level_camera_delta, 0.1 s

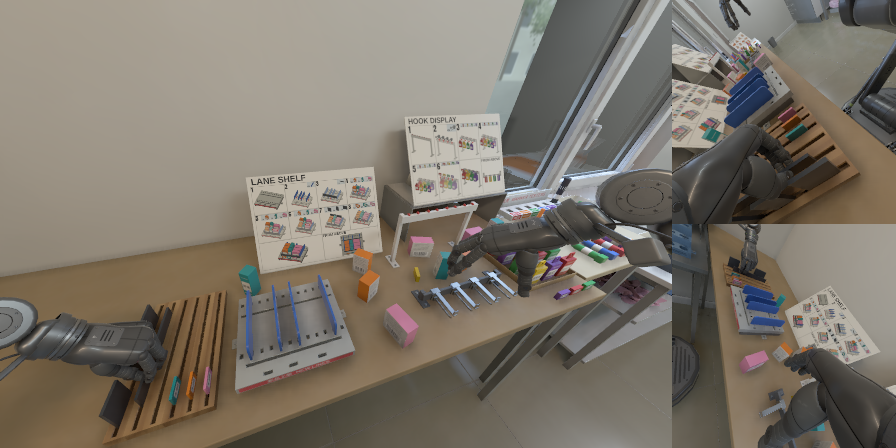R 291 318 294, 0 100 0, -89 0 45, 96, tips 15 -12 123, 21 106 124, 4 106 125, -13 107 122, -28 104 102. L -360 489 198, 0 100 0, -95 0 -31, 0, tips 14 -39 124, 23 -53 125, 5 -53 125, -10 -40 62, -21 -39 56. Base. Head -18 31. Camera 530, 1 56 83, 100 -2 0

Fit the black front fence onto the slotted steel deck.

R500500500 L501497500500500500500t505472487i498513494m500514492r500500497l500500499
